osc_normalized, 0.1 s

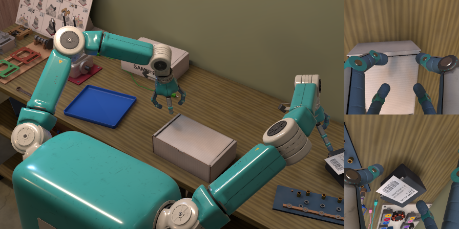R 640 -373 178, 23 -15 -96, 81 -52 27, 70, tips 0 -42 123, 95 0 110, 0 41 123, -93 0 111. L 522 103 166, 17 -3 -99, 75 65 11, 56, tips 0 35 123, 34 0 123, 0 -34 123, -35 0 123. Base. Camera -624 -695 1296, 63 43 -64, 56 -83 -1

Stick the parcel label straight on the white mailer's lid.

[-0.015, -0.022, -0.023, -0.019, -0.028, -0.001, 0.21, 0.000, 0.032, 0.000, 0.000, 0.000, 0.000, 0.000, -0.032, 0.000, 0.000, 0.000, 0.000, 0.000, 0.000, 0.000, 0.000, 0.000, 0.000, 0.11, 0.000, 0.000, 0.000, 0.000, 0.000, 0.000, 0.000, 0.000, 0.000, 0.000, 0.000, 0.000, 0.000, 0.000, 0.000]
